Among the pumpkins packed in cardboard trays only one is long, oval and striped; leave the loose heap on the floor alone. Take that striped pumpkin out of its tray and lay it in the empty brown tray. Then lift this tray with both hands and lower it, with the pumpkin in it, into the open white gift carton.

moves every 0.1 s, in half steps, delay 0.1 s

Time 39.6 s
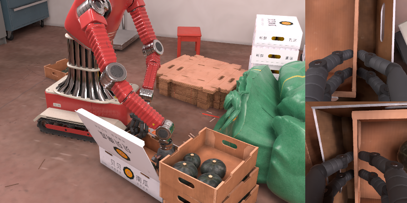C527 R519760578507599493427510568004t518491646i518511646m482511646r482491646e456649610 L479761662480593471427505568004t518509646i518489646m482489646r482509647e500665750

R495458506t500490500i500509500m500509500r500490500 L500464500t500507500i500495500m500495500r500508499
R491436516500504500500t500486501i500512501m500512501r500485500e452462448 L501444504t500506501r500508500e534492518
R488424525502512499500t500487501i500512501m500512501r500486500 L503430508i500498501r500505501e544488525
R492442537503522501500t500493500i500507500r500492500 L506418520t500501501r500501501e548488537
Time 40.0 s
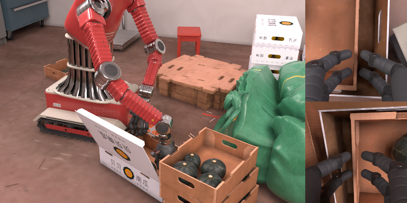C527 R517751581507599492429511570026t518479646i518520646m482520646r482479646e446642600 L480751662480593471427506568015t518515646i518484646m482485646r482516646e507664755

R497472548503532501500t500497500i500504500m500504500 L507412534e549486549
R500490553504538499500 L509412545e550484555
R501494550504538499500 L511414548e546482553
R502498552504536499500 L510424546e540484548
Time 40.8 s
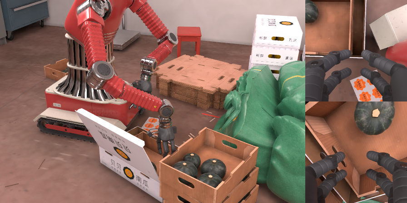C527 R517745603503600494477507597036t518474646i518526646m482526646r482474646e444645601 L483720678480593471427506568016t518516646i518484647m482484646r482516647e523658773

R502498552504538499500 L501492504
R500496549503538501500
R500496553503538501500
R503498549502536499500
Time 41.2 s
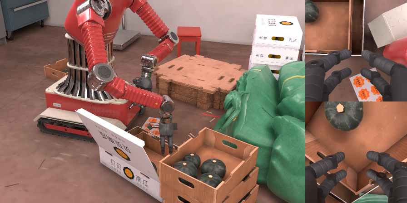C527 R517745613502600495503505600036t518474646i518526646m482526646r482474646e444649604 L483719679480593471427505568016t518516646i518484647m482484646r482516647e523657773

R503498549503538501500
R501496550503538501500
R502496552503538501500
R501498550503536501500
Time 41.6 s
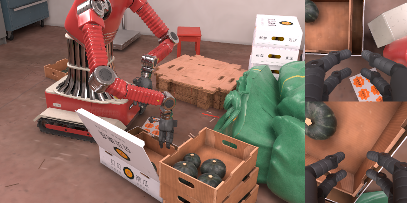C527 R518745624501600497531503595036t518474646i518526646m482526646r482474646e445653609 L483719679480593471427505568016t518516646i518484647m482484646r482516647e523657773

R499498552504536499500
R501496550503538498500
R501500548502536499500
R501522543503532501500
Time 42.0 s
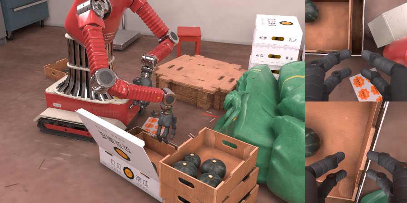C527 R518745636500600499556501583036t518474646i518526646m482526646r482474646e444658614 L483719679480593471427505568016t518516646i518484647m482484646r482516647e523657773

R501544533503526501500
R500554522500514500500
R500546507499504498500
R498540501
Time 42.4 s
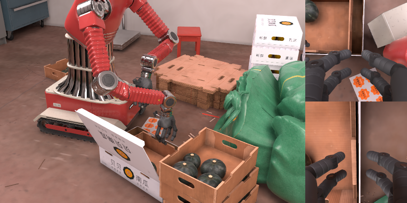C527 R518755642500600500569500573036t518474646i518526646m482526646r482474646e447663621 L483719679480593471427505568016t518516646i518484647m482484646r482516647e523658773

R499530498500500500500
R501514502
hold
R500496500
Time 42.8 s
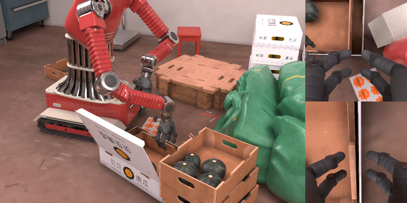C527 R518761642500600500569500573036t518474646i518526646m482526646r482474646e448664623 L483719679480593471427505568016t518516646i518484647m482484646r482516647e523657773

hold
Rt500501500i500499500m500498500r500501500
Rt500505500i500495500m500495500r500504500
hold
Rt500505500i500495500m500495500r500504500
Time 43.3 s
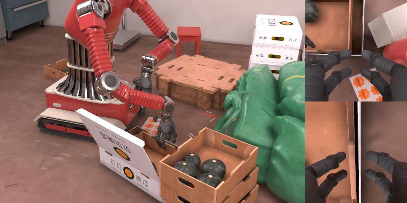C527 R518761642500600500569500573029t518478646i518522646m482522646r482477646e448664623 L483719679480593471427505568016t518516646i518484647m482484646r482516647e523658773

Rt500505500i500495500m500495500r500504500
Rt500505500i500495500m500495500r500504500
Rt500505500i500495500m500495500r500504500
Rt500505500i500495500m500495500r500504500
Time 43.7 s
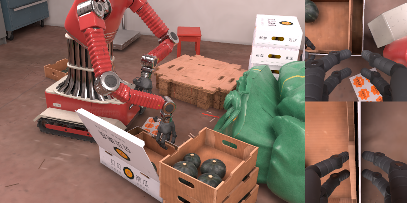C527 R518761642500600500569500573018t518483647i518517646m482517647r482481646e448664623 L483719679480593471427505568016t518516646i518484647m482484646r482516647e523658773

Rt500499500i500495500m500495500r500504500
Rt500499500i500495500m500495500r500504500
Rt500501500i500499500m500499500r500499500
Rt500512496i500487494m500487494r500513495
Rt500520491i500475486m500474486r500526487
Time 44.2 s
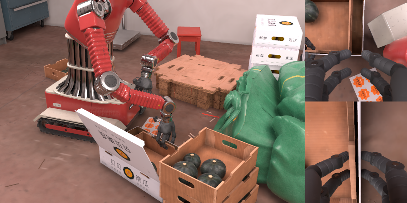C527 R518761642500600500569500573014t518483647i518514647m482514647r482483647e448664623 L483719679480593471427505568016t518516646i518484647m482484646r482516647e523658773

Rt500525487i500467479m500466479r500533481
R499496498t500521489i500469482m500468481r500529484
Rm500469481r500528484
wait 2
R493482493504500495500
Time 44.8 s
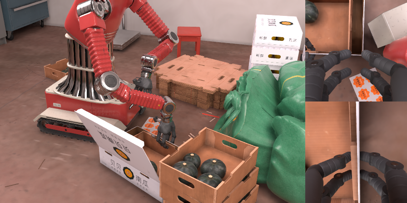C527 R518761642500600500569500573006t518489645i518510645m482510645r482489644e448664623 L483719679480593471427505568016t518516646i518484647m482484646r482516647e523657773

R485466486509500492500
R471456472512498489500
R457456462514496488500
R438472448509492492500e432460440
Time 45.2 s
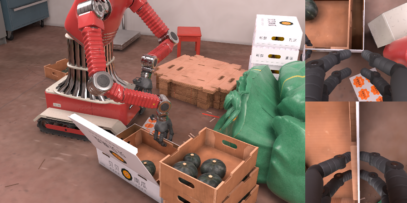C527 R511752636508599509567488574006t518489645i518510645m482510645r482489644e436659613 L483719679480593471427505568016t518516646i518484647m482484646r482516647e523657773

R430488444502490496500
R422496440500492500500
R422496440500492500500
R422498437500494500500
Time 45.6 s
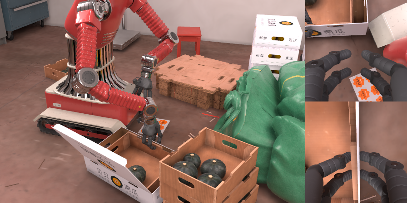C527 R497752624509599510562487577006t518489645i518510645m482510645r482488644e423650604 L483719679480593471427505568016t518516646i518484647m482484646r482516647e523658773

R422498440500494500500
R415500440499492503500
R429494432500494500500
R433496427500496500500
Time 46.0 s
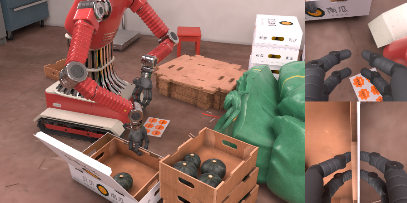C527 R481752611508599511559487580006t518489645i518510645m482510645r482488645e414641597 L483719679480593471427505568016t518516646i518484647m482484646r482516647e523658773

R437496422500496500500
R444498419500496500500
R451498412497496499500
R462502417496496501500
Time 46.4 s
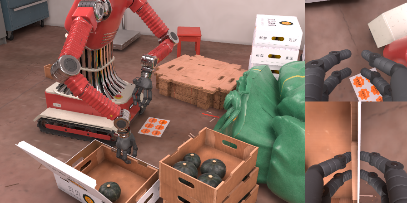C527 R469752594508599511556487582006t518489645i518511645m482510645r482488645e409633594 L483719679480593471427505568016t518516646i518484647m482484646r482516647e523658773

R474510423493496505500
R492526460490498507500
R505534497486500507500
R508528512486500507500
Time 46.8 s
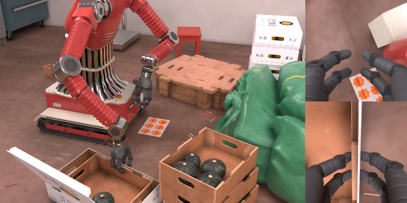C527 R466758585503600504556495583006t518489645i518511645m482510645r482488645e411637596 L483719679480593471427505568016t518516646i518484647m482484646r482516647e523658773

R505514507490498507500
R502506503
R501500502
R501496502499500498500
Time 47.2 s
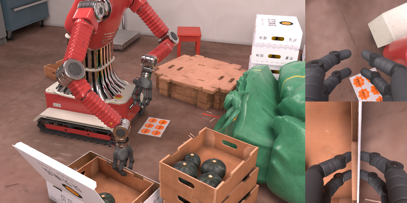C527 R467761586500600500556500583006t518489645i518511645m482510645r482488645e413640597 L483719679480593471427505568016t518516646i518484647m482484646r482516647e523658773

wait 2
R500496500t500516492i500476487m500477488r500522489
Rt500505498i500491497m500492497r500508497
R500494500t500499500i500500501m500500501r500500501
Ri500501500m500501500r500499500
Rt500500499
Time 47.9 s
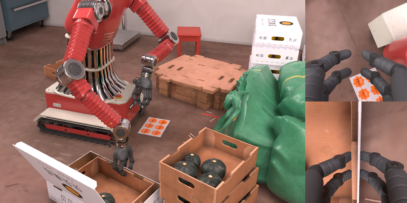C527 R467761586500600500556500583010t518487646i518513646m482512646r482486646e413640597 L483719679480593471427505568016t518516646i518484647m482484646r482516647e523658773

Rt500500499i500500499m500500499r500500499
Rt500497500i500502499m500502499r500498499
Rt500492501i500508500m500508500r500493500
Rt500490501i500512500m500513500r500489501
Rt500492501i500509501m500510501
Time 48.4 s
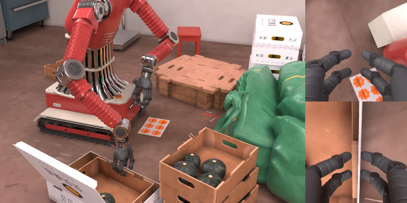C527 R467760585500600500556500583020t518482646i518518646m482516646r482482645e413640597 L483719679480593471427505568016t518516646i518484647m482484646r482516647e523658773

Rr500495501
hold
Rt500499500i500501500m500501500
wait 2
R500496500
R500492500
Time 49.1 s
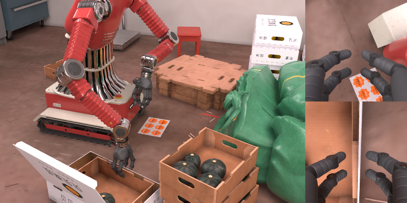C527 R467760586500600500556500583034t518475646i518525646m482525646r482475646e413640597 L483719679480593471427505568016t518516646i518484647m482484646r482516647e523658773

R500480500
R498466501
R498446504
R498428508
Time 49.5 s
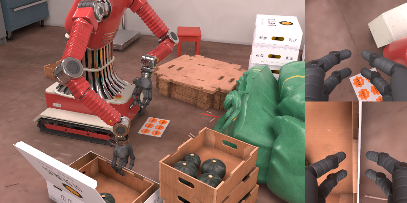C527 R466755586500600500556500583034t518475646i518525646m482525646r482475646e410634594 L483719679480593471427505568016t518516646i518484647m482484646r482516647e523658773

R495418521
R490414534
R488414542
R487416545
